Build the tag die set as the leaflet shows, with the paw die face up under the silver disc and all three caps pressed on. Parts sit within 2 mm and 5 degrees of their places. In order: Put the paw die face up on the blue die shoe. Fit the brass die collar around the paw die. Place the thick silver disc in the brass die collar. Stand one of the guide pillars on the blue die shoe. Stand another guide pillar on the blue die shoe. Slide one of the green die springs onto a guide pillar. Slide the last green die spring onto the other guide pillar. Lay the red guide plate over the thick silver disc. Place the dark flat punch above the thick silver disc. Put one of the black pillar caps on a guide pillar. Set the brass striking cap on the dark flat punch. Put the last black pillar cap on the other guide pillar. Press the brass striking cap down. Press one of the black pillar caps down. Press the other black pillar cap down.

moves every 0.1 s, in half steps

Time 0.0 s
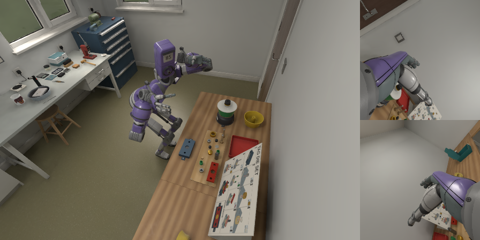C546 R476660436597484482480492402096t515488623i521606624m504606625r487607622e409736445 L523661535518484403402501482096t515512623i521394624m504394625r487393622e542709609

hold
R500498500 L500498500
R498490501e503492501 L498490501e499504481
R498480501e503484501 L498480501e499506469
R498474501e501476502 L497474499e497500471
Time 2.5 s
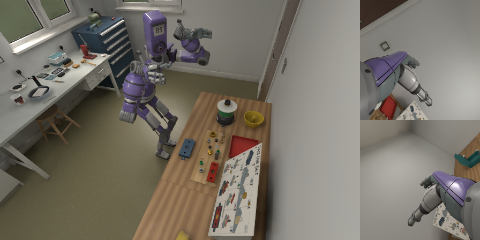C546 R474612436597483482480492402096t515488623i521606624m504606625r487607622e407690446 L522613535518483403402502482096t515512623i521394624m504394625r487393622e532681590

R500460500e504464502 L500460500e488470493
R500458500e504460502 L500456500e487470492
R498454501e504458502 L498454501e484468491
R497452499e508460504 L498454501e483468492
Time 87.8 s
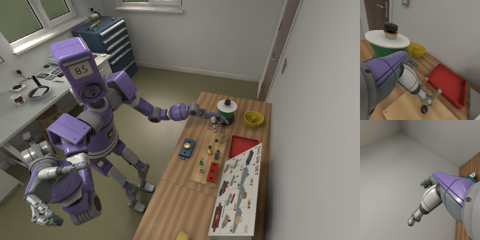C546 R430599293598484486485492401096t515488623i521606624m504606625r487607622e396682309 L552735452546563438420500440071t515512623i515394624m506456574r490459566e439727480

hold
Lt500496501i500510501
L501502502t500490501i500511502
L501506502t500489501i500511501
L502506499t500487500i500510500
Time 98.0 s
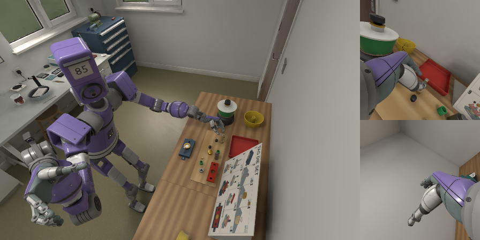C546 R430599293598484486485492401096t515488623i521606624m504606625r487607622e396682309 L549734442541557429413500450012t515472625i515434625m507456574r490460566e441720497

L499502498
hold
hold
hold
L501514494
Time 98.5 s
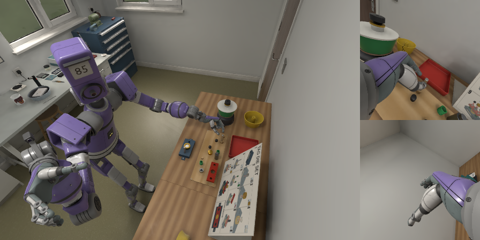C546 R430599293598484486485492401096t515488623i521606624m504606625r487607622e396682309 L549735441541557429413500450012t515472625i515434625m507456574r490460566e441720497

L503530491
L507534486
L509528484
L508522483
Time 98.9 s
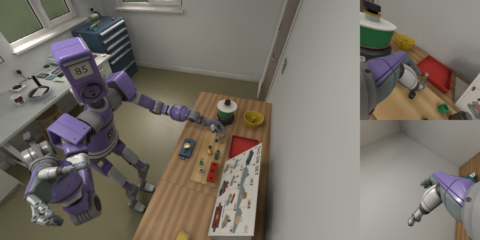C546 R430599293598484486485492401096t515488623i521606624m504606625r487607622e396682309 L550742438541557429413499450012t515472625i515434625m507456574r490460566e441721493

L507514486
L504506492
hold
L500500500
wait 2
Lt499494500i500505500
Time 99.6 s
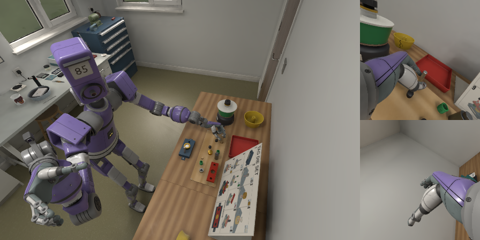C546 R430599293598484486485492401096t515488623i521606624m504606625r487607622e396682309 L551743437541557429413500450012t515472625i515434625m507456574r490460566e442722491

hold
Lt500494500i501505500
Lt500494500i500506500
Lt500494500i500505500
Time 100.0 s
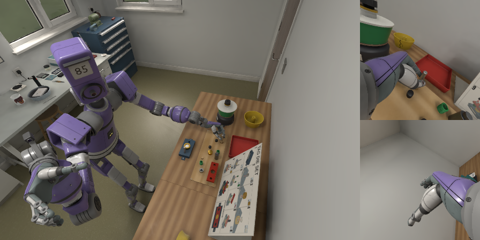C546 R430599293598484486485492401096t515488623i521606624m504606625r487607622e396682309 L551743437541557429413500450002t515465625i516440626m507456574r490460566e442722491

Lt500498500i500502500
Lt501495498i501505498m500500499r500500499
Lt501492497i501508497m500500497r500500497
L500492500
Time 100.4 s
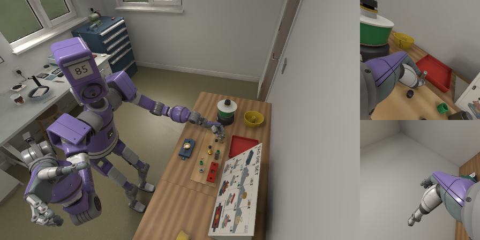C546 R430599293598484486485492401096t515488623i521606624m504606625r487607622e396682309 L551743437541557429413500450000t515464625i516441626m507456573r490460565e442722491

L500476500t501491497i502509497m500500497r500500497
L493460500501502497500m500500497r500500497e502490518
L478458500m500500497
L452468501500504500500i501508498m500500497r500500497
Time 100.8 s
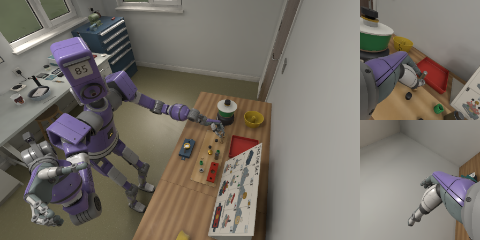C546 R430598293598484486485492401096t515488623i521606624m504606625r487607622e396682309 L549736437541557429413501451000t515464624i516441626m507456569r490460561e442721494

L421484500498506501500
L399500501498508501500m500500497r500499498
L392506501500508500500
L395506501500508500500e426510548
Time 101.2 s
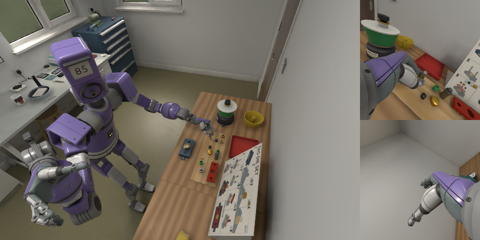C546 R430599293598484487485492401096t515488623i521606624m504606625r487607622e396682309 L529734437537557427411500455000t515463624i516441626m507456566r490459558e428725503

L395508501500508500500i501509497m500500498r500499499e425504546
L396508500500508500500e423502540
L396508500500508500500e421500534
L411506500500508500500e430496528
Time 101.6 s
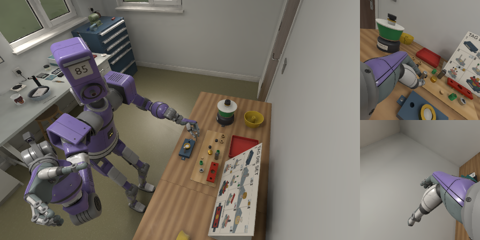C546 R430599293598484487485492401096t515488623i521606624m504606625r487607622e396682309 L506736437533557425409500460000t515463624i516441626m507456564r490458557e411726511

L435506500e447494519
L464504500
L487502499498502501500
hold
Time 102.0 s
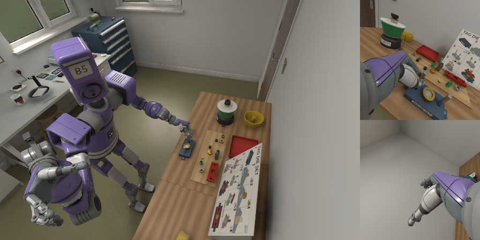C546 R430599293598484486485492401096t515488623i521606624m504606625r487607622e396682309 L496737437531557424408500462000t515463624i516441626m507456564r490458557e403725514

L500500500
hold
hold
hold
L501506502
